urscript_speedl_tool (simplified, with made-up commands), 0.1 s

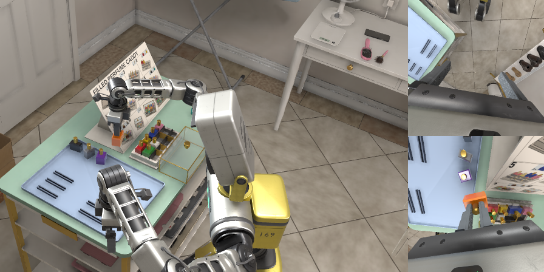R -181 1280 1337, 0 100 0, 12 0 99, 15. L -116 1100 761, 0 100 0, 4 0 -100, 110. Base. Camera 2207, 8 69 72, 99 -12 0

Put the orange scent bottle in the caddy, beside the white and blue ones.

right: speedl(in_tool([-0.183, 0.187, 0.001, -0.03, -0.04, 0.62]), a=5)
right: rq_move(255)
left: speedl(in_tool([0.000, 0.000, 0.000, 0.00, 0.00, 0.00]), a=5)
left: rq_move(0)
set_base([0.000, 0.000, 0.00])
